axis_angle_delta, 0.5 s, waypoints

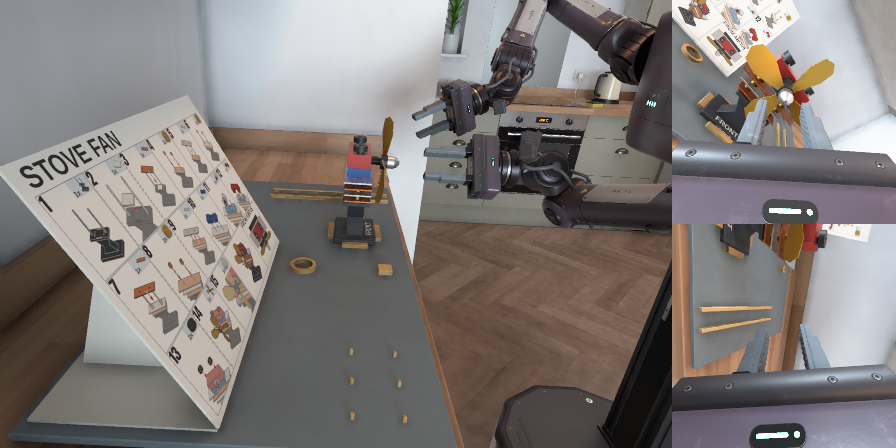R 581 -116 204, 89 24 -40, 35 23 91, 34. L 589 77 169, 100 -4 0, -2 -63 77, 36. Base. Camera 757 853 381, 0 -91 -40, -100 -2 5

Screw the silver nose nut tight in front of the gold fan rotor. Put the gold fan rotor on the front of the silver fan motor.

right position: 0.0 0.0 0.0
left position: 2.5 -0.8 -0.4; rotation: -1.00 0.03 0.00 58.2
base: 0.0 0.0 0.0
